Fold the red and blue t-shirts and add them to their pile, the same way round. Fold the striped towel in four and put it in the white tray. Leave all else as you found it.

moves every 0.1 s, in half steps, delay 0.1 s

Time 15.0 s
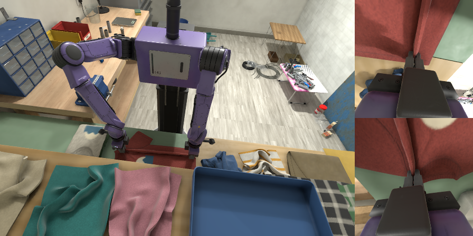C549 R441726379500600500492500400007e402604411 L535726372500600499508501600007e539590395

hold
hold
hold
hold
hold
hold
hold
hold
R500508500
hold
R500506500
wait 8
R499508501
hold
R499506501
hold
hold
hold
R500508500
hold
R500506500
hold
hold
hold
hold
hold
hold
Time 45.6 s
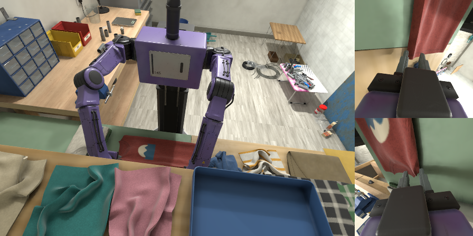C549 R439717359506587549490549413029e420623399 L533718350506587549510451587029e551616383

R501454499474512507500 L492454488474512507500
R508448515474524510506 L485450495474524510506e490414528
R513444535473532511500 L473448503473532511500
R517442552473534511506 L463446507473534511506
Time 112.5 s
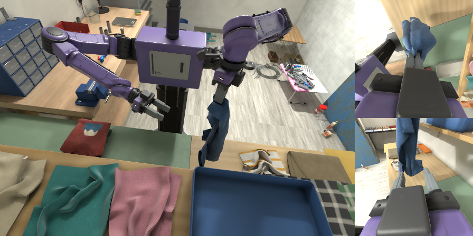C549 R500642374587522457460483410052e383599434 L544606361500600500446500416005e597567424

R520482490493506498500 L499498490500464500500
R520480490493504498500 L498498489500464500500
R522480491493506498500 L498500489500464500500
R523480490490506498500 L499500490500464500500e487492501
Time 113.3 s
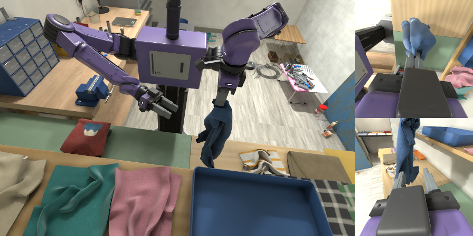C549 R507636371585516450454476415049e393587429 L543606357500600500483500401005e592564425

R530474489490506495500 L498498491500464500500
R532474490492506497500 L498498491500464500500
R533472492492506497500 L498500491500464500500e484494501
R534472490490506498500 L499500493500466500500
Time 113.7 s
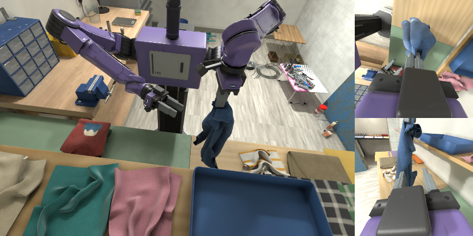C549 R513631369583510446450472418046e402580426 L543606355499600500507500400005e588562426

R536470492490506498500 L499500493500466500500
R536470492490506498500 L499500493500466500500e462480515
R534472493492506497500 L498498491499466499500e449474522
R529476493492506497500 L497498494499470499500e446474524
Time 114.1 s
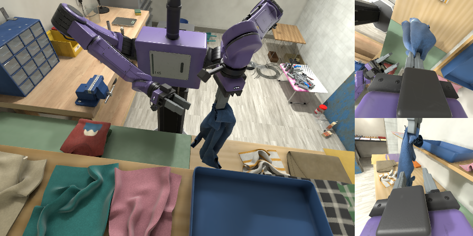C549 R519626367582507443447469421046e408576425 L543607354499600501525501403005e585561426

R524480494493504498500 L497498494499476499500e455482519
R519484497493504498500 L499498496500482500500
R511490498 L500498497500488500500e478492509
hold
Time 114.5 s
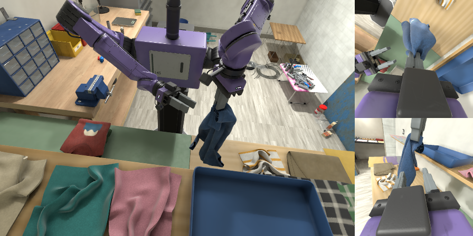C549 R523623366580503440445466424046e415573424 L542606353500600500538500407005e577557429

R501498499500500500500
hold
hold
hold
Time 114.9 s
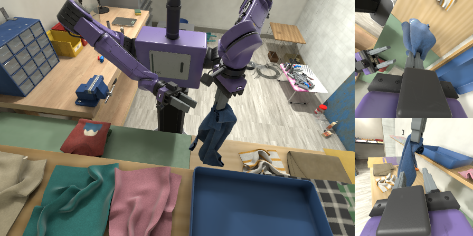C549 R523622366580503440444466424046e415573424 L542606353500600500539500408005e576557430

hold
hold
hold
hold
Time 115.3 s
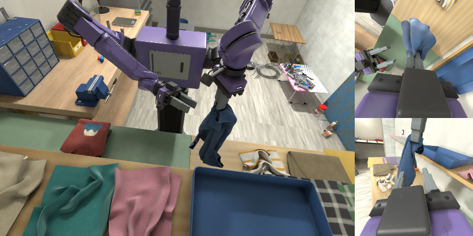C549 R523622366580503440444466424046e415573424 L542606353500600500539500408005e576557430

hold
R505500487500500500495
R508500473500500500490
R516500458
R519500450500500500496
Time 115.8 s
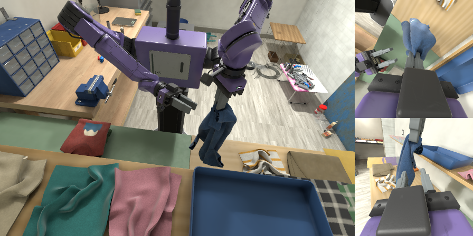C549 R524622364580503440444466424036e416573423 L542606353500600500539500408005e576557430

R523500452
R526500457
R530500465
R533502470
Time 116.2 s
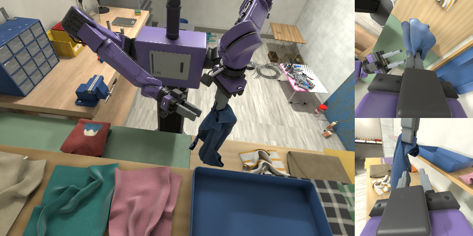C549 R529623355580503440444466424032e421576418 L542606353500600500539500408005e576557430

R529502476
R526502481
R522504491
R517504501
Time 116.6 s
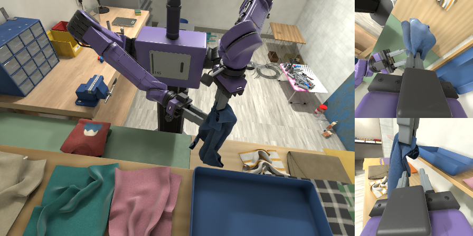C549 R534623351580503440444466424032e425577416 L543606353500600500539500408005e576557430

R512504508
R509502510
R507504510
R504504510
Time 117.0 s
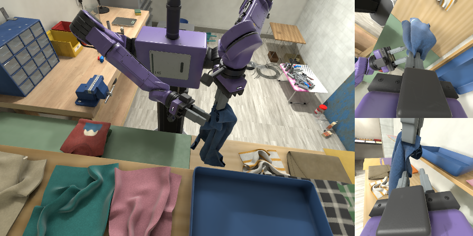C549 R536624352580503440444466424032e428577415 L542606353500600500539500408005e576557430

hold
hold
hold
hold
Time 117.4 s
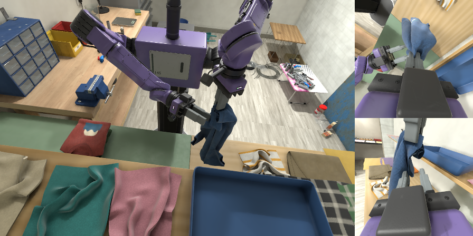C549 R536624353580503440444466424032e428576415 L542606353500600500539500408005e576557430

hold
hold
hold
hold
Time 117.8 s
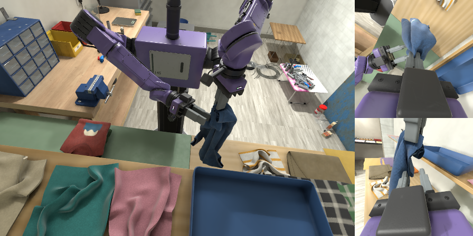C549 R536624353580503440444466424032e428576415 L542606353500600500539500408005e576557430

hold
hold
hold
hold
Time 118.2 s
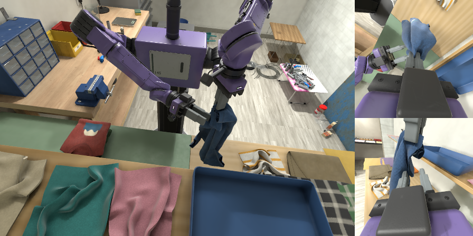C549 R536624353580503440444466424032e428576415 L542606353500600500539500408005e576557430

hold
hold
hold
hold
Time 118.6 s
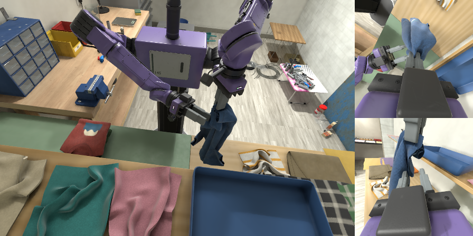C549 R536624353580503440444466424032e428576415 L542606353500600500539500408005e576557430

hold
hold
hold
hold
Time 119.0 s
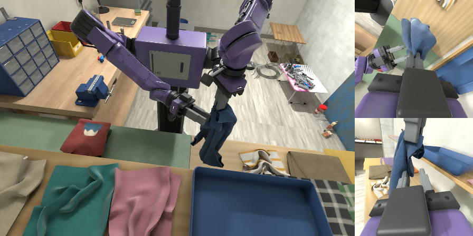C549 R536624353580503440444466424032e428576415 L542606353500600500539500408005e576557430

hold
hold
hold
hold
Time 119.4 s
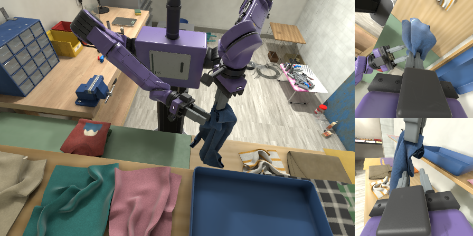C549 R536624353580503440444466424032e428576415 L542606353500600500539500408005e576557430

hold
hold
hold
hold
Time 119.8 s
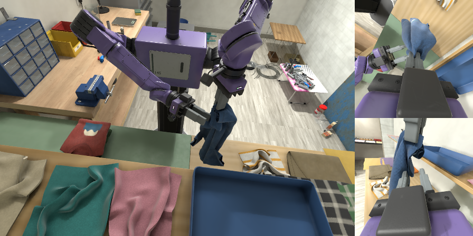C549 R536624353580503440444466424032e428576415 L542606353500600500539500408005e576557430

hold
hold
hold
hold
hold
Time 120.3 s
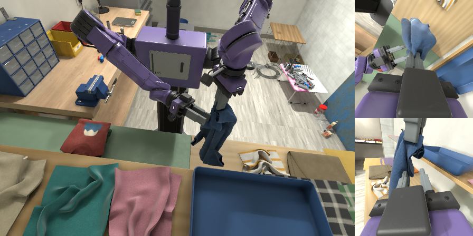C549 R536624353580503440444466424032e428576415 L542606353500600500539500408005e576557430

hold
hold
hold
hold
